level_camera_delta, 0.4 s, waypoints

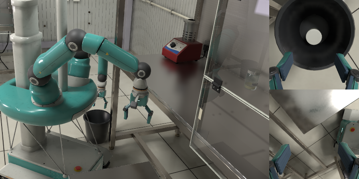R 70 687 1137, 0 100 0, -98 0 22, 90. L -174 1136 2037, -4 99 -16, -97 0 26, 80. Camera 1414, 4 43 90, 100 -9 0

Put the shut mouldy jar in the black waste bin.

R500500500 L500495500499500500500
